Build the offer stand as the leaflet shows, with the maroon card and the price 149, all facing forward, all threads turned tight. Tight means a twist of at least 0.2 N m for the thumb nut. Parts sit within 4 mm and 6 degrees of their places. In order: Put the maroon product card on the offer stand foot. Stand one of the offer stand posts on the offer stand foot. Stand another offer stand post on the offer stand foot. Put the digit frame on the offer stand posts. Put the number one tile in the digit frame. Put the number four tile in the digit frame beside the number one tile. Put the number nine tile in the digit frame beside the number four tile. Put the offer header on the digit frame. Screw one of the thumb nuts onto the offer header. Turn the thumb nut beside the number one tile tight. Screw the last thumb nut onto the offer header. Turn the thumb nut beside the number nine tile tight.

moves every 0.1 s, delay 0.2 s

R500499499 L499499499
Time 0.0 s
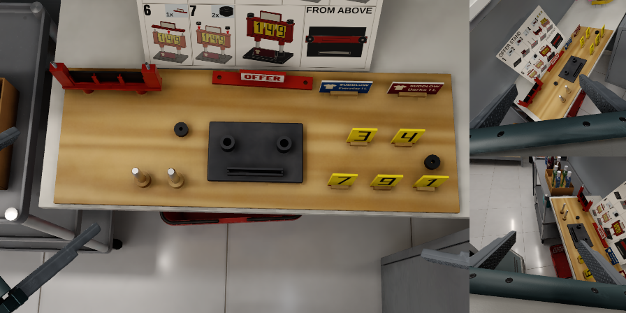C576 R547676249426562524531501595128e641700204 L445660285545565561562525426128e344663240

hold
R499499499
R498500499500499500500
R496500500500498499500
R495500501500496499500e500494505
R494500503500495499500e501492506
R494500504500494499500e501491506
R493501504500494499500e500490508
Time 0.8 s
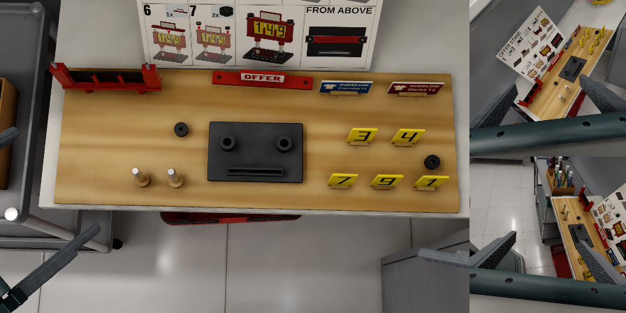C576 R546676250426563522529501596128e641698205 L445660285545565561563525426128e344663240

R492501505500493498500e500488510 L500499498
R492502506500493498500e500487510
R492503507499492498500e500485510
R492504508499492498500e501484509
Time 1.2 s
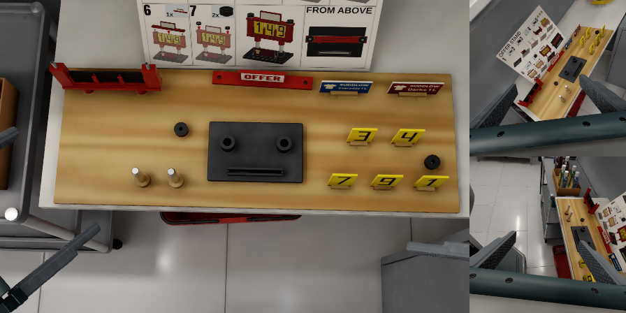C576 R543677251425564516521500598128e641694208 L445660285545565561563525426128e344663241

R492505509499492498500e501482509
R492506510499492498500e501481509
R493507512499492498500e501480509
R495509513499493498500e500480509
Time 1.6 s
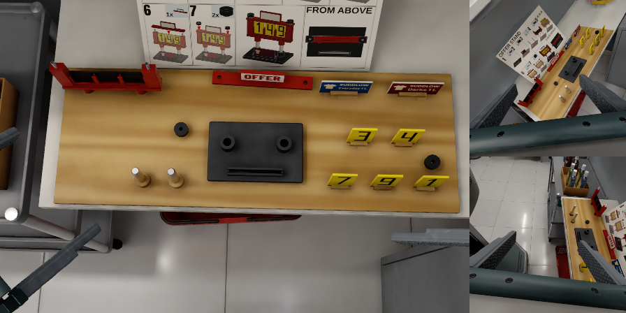C576 R541678254426566509513501599128e641690210 L445660285545565561562525426128e344663240

R496511513499493498500e501479507
R498512514499494498500e502479505
R500513514500494498500e502478503
R503514515500495498500e502478502
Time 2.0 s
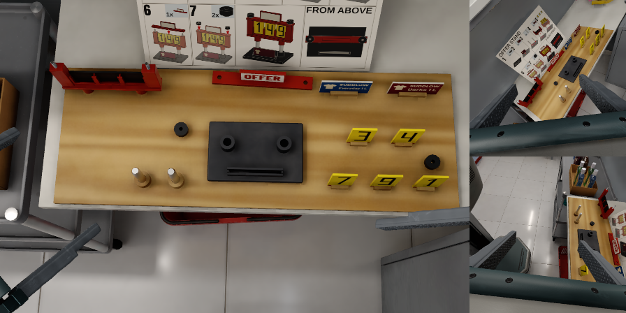C576 R539681259427568500503503600128e642682213 L445660285545565561563525426128e344663241

R505515516500496498500e502479501
R507517516499497498500e501480502
R509517516499498498500e501480501
R512518516499499498500e503481497
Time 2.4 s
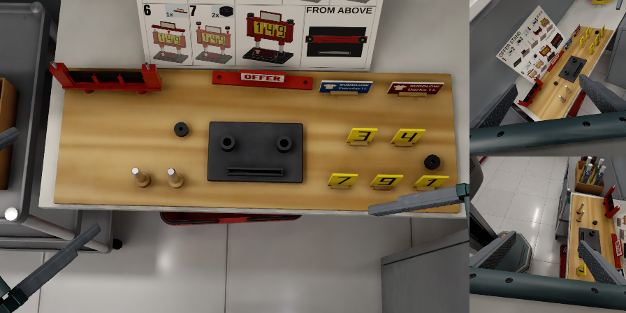C576 R540686264428570496497504600128e643675213 L445660285545565561562525426128e344663240

R514518516500499498500e502481498
R515519515500500498500e503482496
R517519514500500498500e502485497
R518518513501501498500e503485496
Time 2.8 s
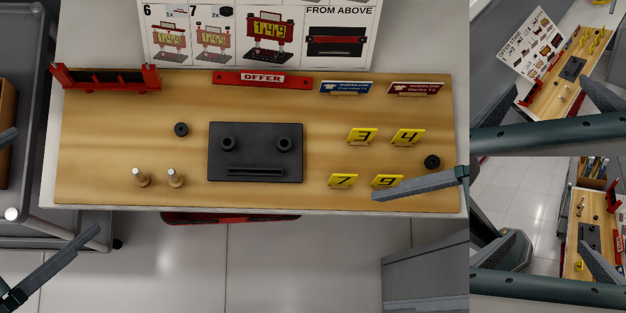C576 R544692270430571493495505600128e644669212 L445660285545565561562525426128e344663240

R519518512501501498500e503488496
R519517511501501498500e502488495 Le500501499
R519516510
R518515509500502498500
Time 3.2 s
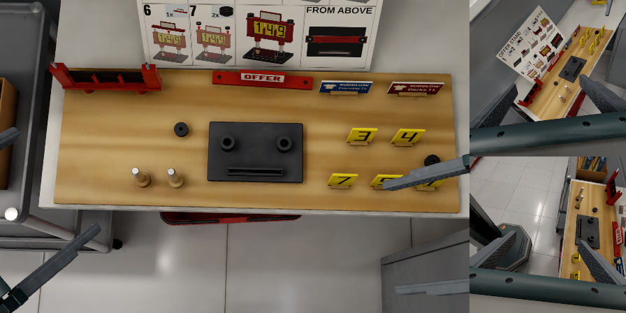C576 R549698274431572493496505600128e645666211 L445660285545565561562525426128e344663240

R517514508
R515513506
R514511505501501499500
R512509503501501499500
